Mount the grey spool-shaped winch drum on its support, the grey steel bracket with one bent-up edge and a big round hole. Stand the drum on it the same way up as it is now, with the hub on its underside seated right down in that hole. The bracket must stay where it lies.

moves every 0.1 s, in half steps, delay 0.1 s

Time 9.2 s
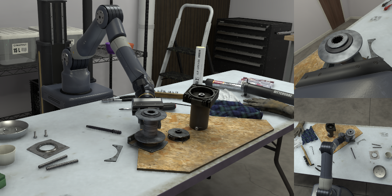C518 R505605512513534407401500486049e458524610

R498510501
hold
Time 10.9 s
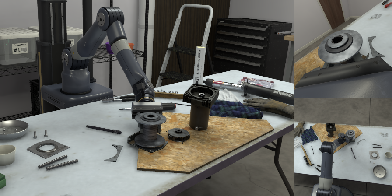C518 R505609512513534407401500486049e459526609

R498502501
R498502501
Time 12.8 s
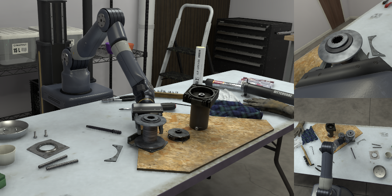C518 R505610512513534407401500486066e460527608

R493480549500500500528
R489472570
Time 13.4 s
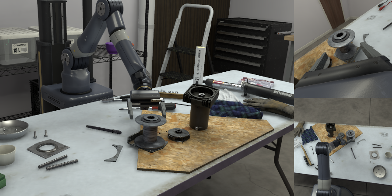C518 R503601531514534407401500485110e457514620

R492436539
R495448526
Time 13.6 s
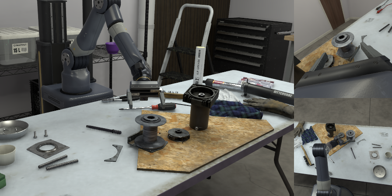C518 R502594537514534407401500485110e453509626

R496462518
hold
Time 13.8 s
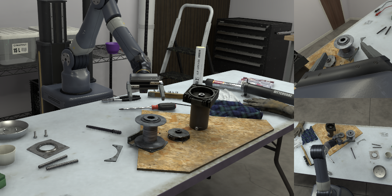C518 R501588541513534407401500486110e450505630

R498494501
hold
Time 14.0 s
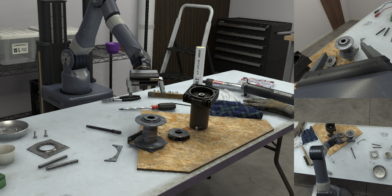C518 R501586542513534407401500486110e449504632

hold
hold
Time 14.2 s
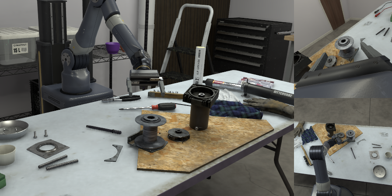C518 R501586541513534407401499486110e449504632

hold
hold
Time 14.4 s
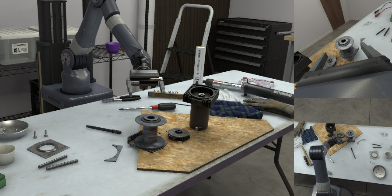C518 R501586541513534407401499486110e449504632

hold
hold
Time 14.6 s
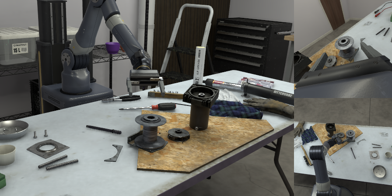C518 R501586541513534407401500486110e449504632

hold
hold
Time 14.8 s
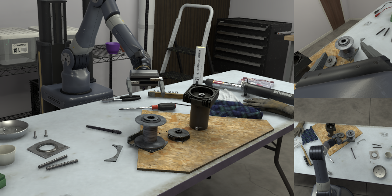C518 R501586541513534407401500486110e449504632

done
